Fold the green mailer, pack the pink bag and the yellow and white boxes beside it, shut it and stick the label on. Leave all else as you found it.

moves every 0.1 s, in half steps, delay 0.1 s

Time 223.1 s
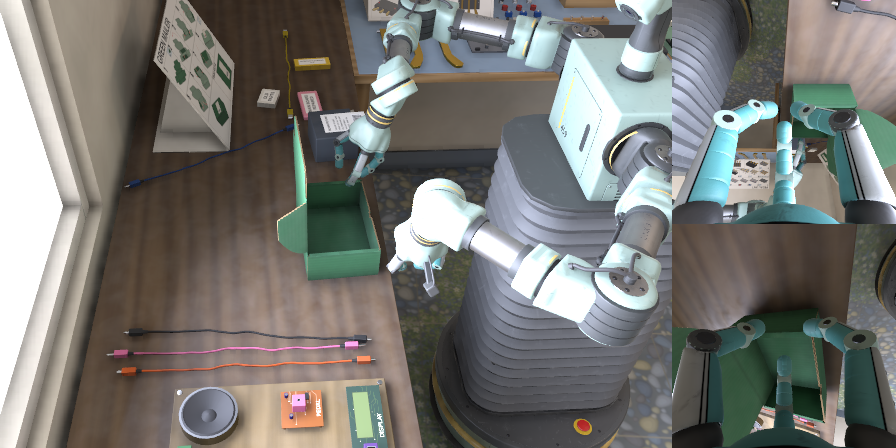C544 R515741555467594499577526441048t500469646i528516646m472517647e553679625 L541726468494591542421522442017t500517647i514492647m486492646e603678405

R496450632493538490500
R494486653491550486500
R492506663491558485500
R493514664491560485500
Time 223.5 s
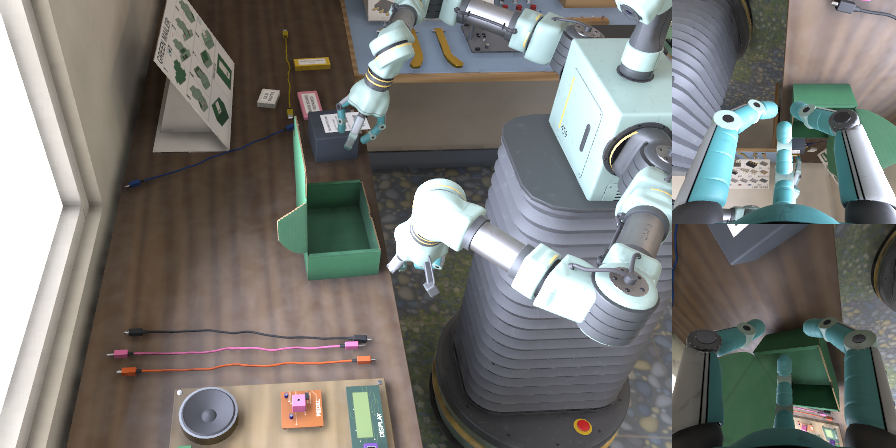C544 R514733576472596502563520425048t500469646i528516646m472517647e561678642 L541726468494591542421522442017t500517647i514492647m486492646e603678405

R493516664491560486500
R495516664491560486500
R493514664491558486500
R493514664491558486500
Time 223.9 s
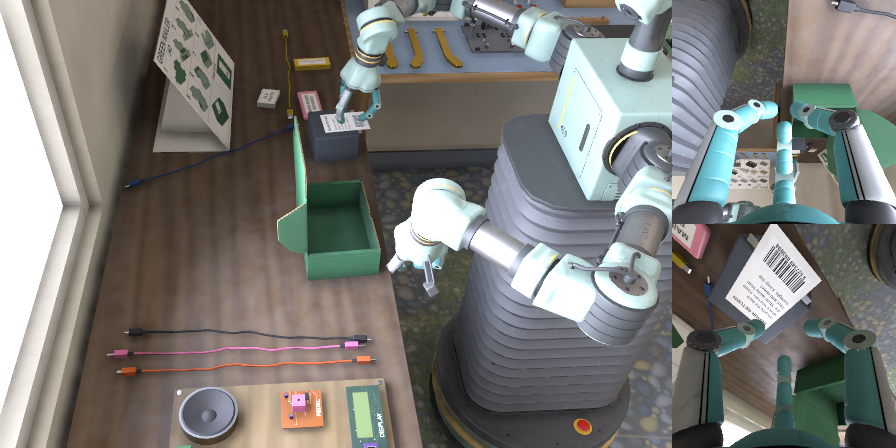C544 R513736604481598504534510407048t500469646i528516646m472516647e572681656 L541726468494591542421522442017t500517647i514492647m486492646e603678405

R493514664491560485500
R493514664491560485500
R493514664491560485500
R493514664493558486500
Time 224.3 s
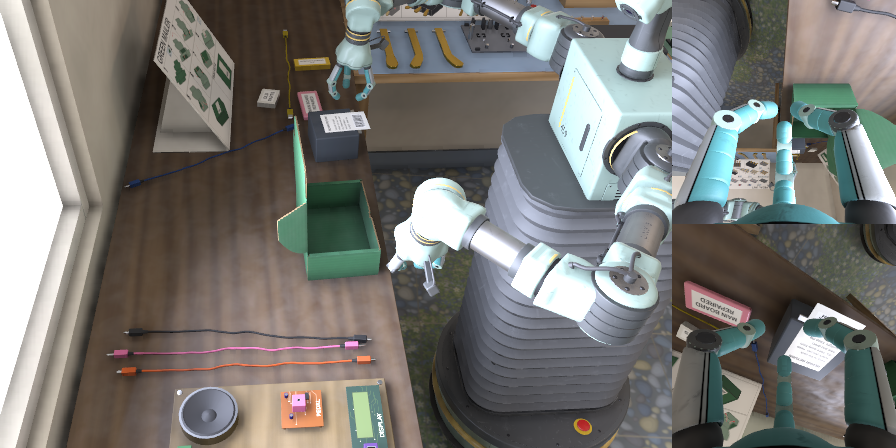C544 R512739632492600503501503400048t500469646i528516646m472516647e581683664 L541726468494591542421522442017t500517647i514492647m486492646e603678405

R492514663493558486500
R496512639494550487500
R499508587497532493500
R503502539
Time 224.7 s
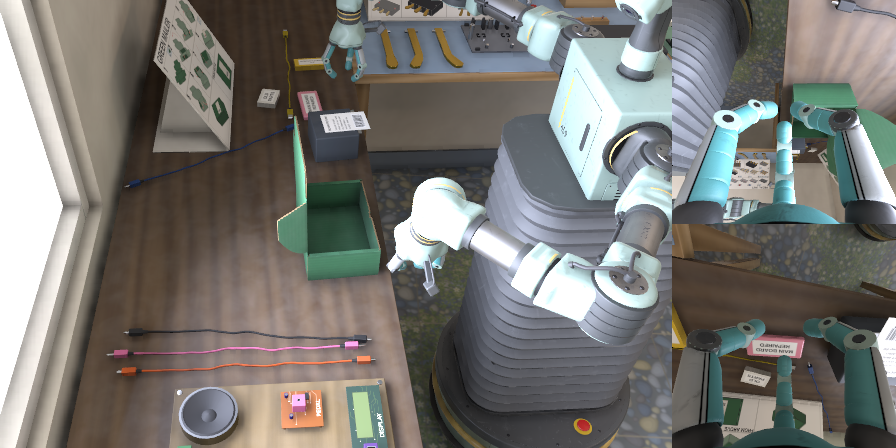C544 R511742658501600499469499405048t500469646i528516646m472516647e582684665 L541726468494591542421522442017t500517647i514492647m486492646e603678405

R502498508
hold
hold
hold
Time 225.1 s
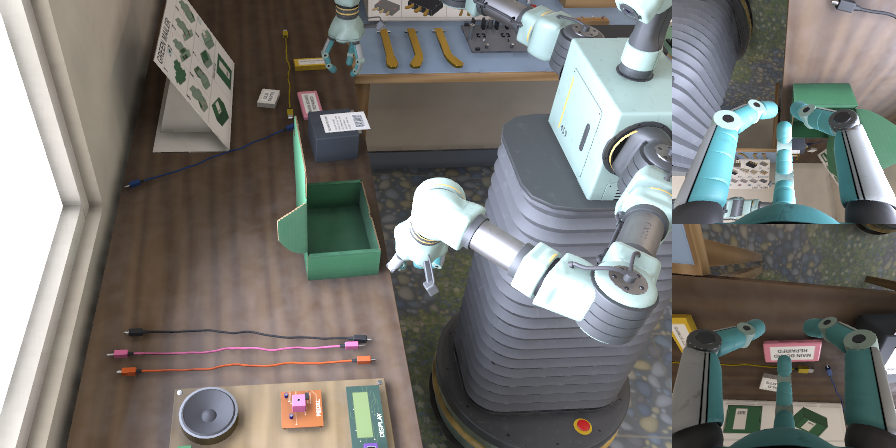C544 R511742661501600499466499406048t500469646i528516646m472516647e581684665 L541726468494591542421522442017t500517647i514492647m486492646e603678405

hold
R501496497
hold
hold
R501496497
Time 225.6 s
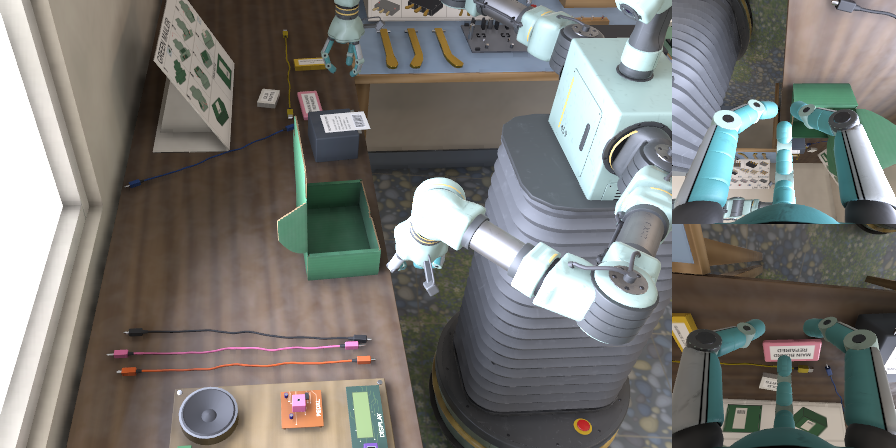C544 R511742661501600499466500406048t500469646i528516646m472516647e581684665 L541726468494591542421522442017t500517647i514492647m486492646e603678405

hold
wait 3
B503494505
B510483515
B518469527
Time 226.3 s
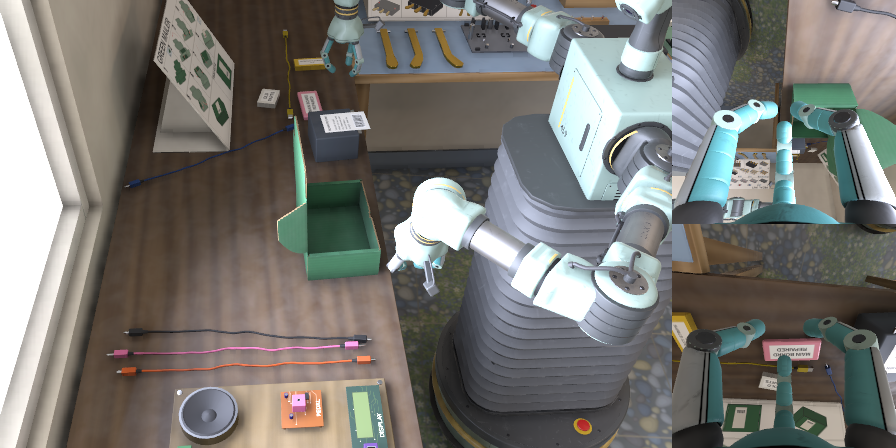C544 R509741660501600499467500406048t500469646i528516646m472516647e577684666 L541726468494590542422522442017t500517647i514492647m486492646e604678407

B524459536
B528451542
B531448545
B531448545
